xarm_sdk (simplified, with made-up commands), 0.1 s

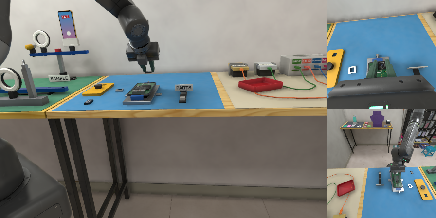R 650 75 957, 59 36 -72, 52 -85 0, 23. Camera 23 -518 1100, 72 61 -35, 63 -78 -6
arm.set_servo_cartesian([650.0, 74.7, 957.3, -179.9, -44.0, 31.3])
arm.set_gripper_position(175)

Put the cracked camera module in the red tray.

arm.set_servo_cartesian([679.9, 32.0, 961.4, -179.9, -43.9, 29.2])
arm.set_gripper_position(138)
